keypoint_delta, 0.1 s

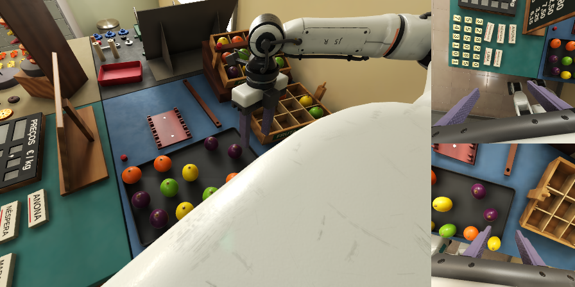R 110 424 356, 7 99 -10, 82 0 57, 64. L -381 236 -23, 0 100 0, 74 0 67, 128. Base. Head -42 52. Camera 516, 0 79 62, 100 0 0

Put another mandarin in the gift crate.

R472502458504498493503499493 L500500500 B500500500 E501500
